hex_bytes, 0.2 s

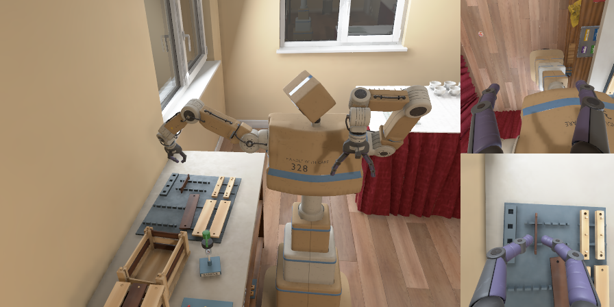R -343 1085 1807, 15 91 39, 97 -6 -23, 13, tips 0 -15 146, 0 14 146. L 417 832 1230, 0 100 0, -99 0 16, 126, tips 0 75 146, 0 -74 147. Base. Camera 1271, -3 50 86, 100 6 0

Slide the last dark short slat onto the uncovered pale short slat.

800800800800800800E638008008008008008008008008008008008000008008008008008008007438007FF
